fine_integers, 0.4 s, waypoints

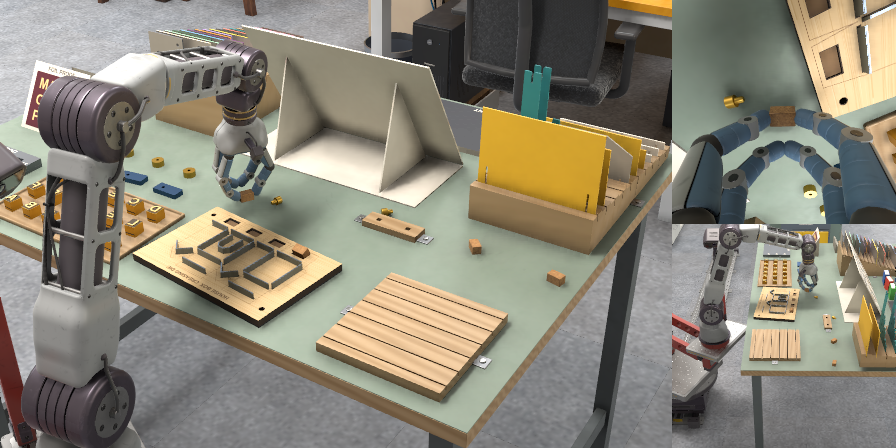R 726 306 885, 0 13 -99, -100 4 1, 21, tips 18 -19 146, 18 18 146, -18 6 145, -18 -6 145. Base. Camera 124 -1143 1758, 41 74 -53, 87 -50 -3
72598,30560,88450,-21109,21972,1455,2107,1843,-1945,14626,1842,1762,14610,-1842,565,14540,-1842,-565,14545,0,0,0

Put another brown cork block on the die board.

72605,29387,89775,-20101,22831,1348,656,1843,-1020,14329,1842,350,14094,-1842,-589,14014,-1842,545,14020,-12,15,0
